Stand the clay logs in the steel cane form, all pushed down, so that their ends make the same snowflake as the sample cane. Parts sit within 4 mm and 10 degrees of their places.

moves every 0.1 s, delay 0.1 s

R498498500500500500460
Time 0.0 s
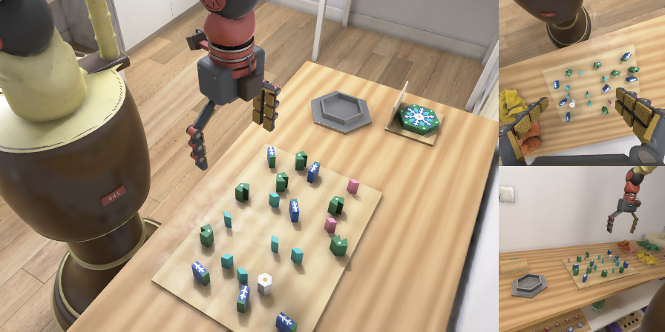C547 R495625380499600500570500571132e420494419

R498500500500500500460
R499502500500500500460
R499508500
R499514500
R498524500500500500460
R499532499500500499460
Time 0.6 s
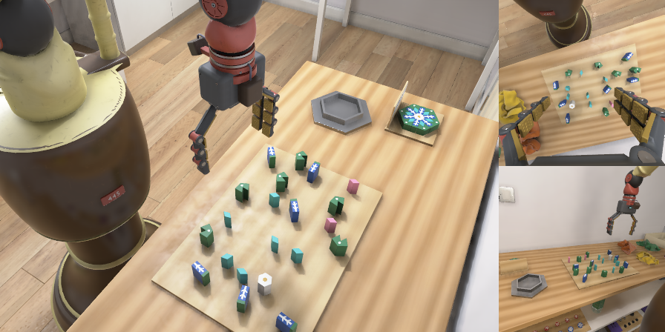C547 R495628380499600501570501571124e422495418

R501539493500499499460
R505545485500498499460
R511549472500497499460
R517550459499495499460
R521546448499493499460
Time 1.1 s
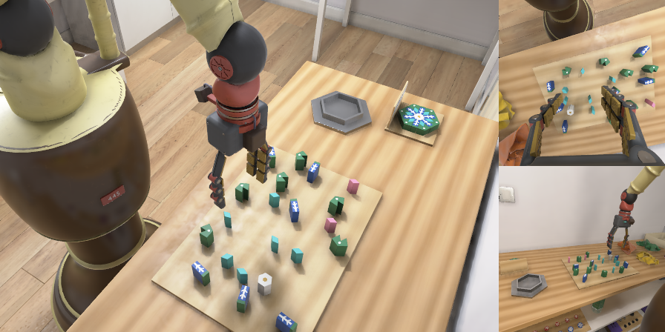C547 R497649375499600501569500573079e435504409

R522542444499493499464
R520534450499494499500
R515526460499495499500
R509516475498496499500
R504509487
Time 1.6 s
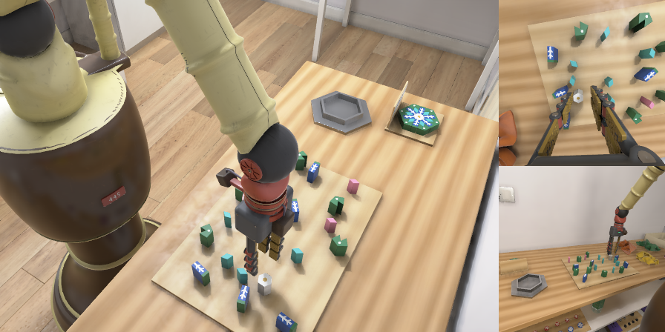C547 R508670350498600502561500579034e452521390

R502502495
hold
hold
hold
R498499500
hold
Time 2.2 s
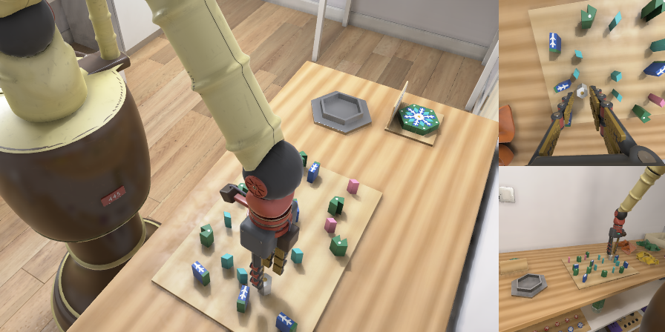C547 R509673347499600500559500581034e453524388

R499500500
R499502500
R499508501
R499513501
R499514500
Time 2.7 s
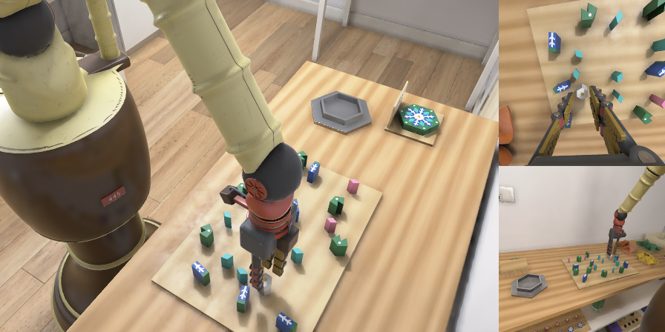C547 R509675347499600500559501581034e454525387

R499511500
R499506500
hold
R499499500
hold
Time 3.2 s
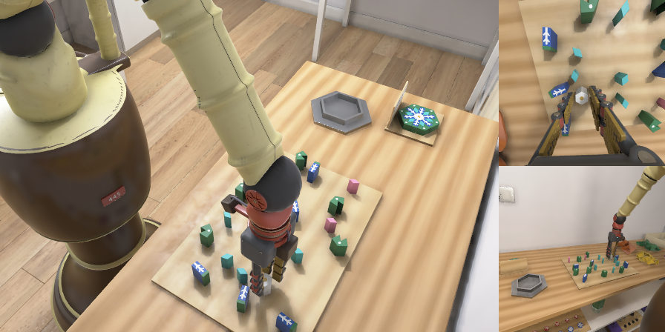C547 R509680347499600500559501581034e456528386

hold
hold
hold
R498497500
R497496500
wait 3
